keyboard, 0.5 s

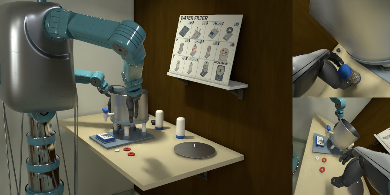R -55 424 1422, 0 100 0, 12 0 99, 56, tips 15 11 124, 24 82 125, 6 82 125. L -160 524 1847, -1 100 0, -94 -1 -35, 54, tips 16 -13 124, 24 -81 125, 6 -82 125. Base. Camera 618, 0 23 97, 100 -1 0

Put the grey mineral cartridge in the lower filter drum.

R> x1 L> f4 x24 thumb 0 -3 0 index 0 5 0 middle 0 5 0
